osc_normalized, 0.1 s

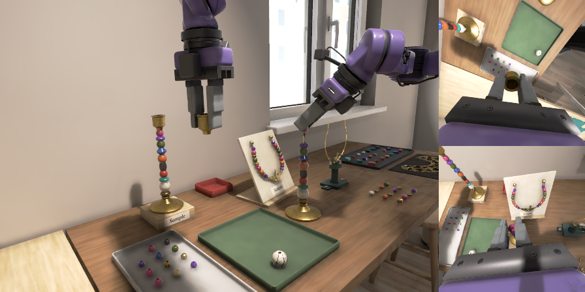R 490 0 232, 70 5 -71, 7 -100 0, 18. L 550 263 267, 0 0 -100, -99 -12 0, 30. Base. Camera 192 621 332, 66 -72 -22, -74 -67 -5

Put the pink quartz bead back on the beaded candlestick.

[0.002, -0.001, -0.020, 0.000, 0.000, 0.000, 0.71, 0.000, 0.000, 0.000, 0.000, 0.000, 0.000, 1.00, 0.000, 0.000, 0.000]
